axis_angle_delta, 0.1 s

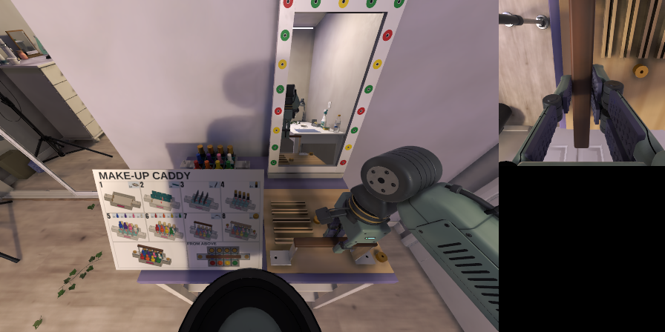R 406 -215 133, 0 0 -100, 100 2 0, 21. Base. Camera 238 0 554, 72 0 -70, 1 -100 0

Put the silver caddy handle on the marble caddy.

position: 1.0 0.0 2.4; gripper: 1.3
base: 0.0 0.0 0.0
